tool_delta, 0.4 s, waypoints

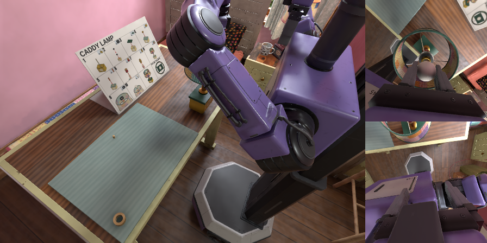R 343 270 600, 0 100 0, 46 0 89, 94. L 128 373 680, 0 100 0, -8 0 100, 43. Base. Camera 1436, 4 77 64, 100 -5 0

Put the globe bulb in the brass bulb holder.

R500500500 L500500510500500501488 B500500500
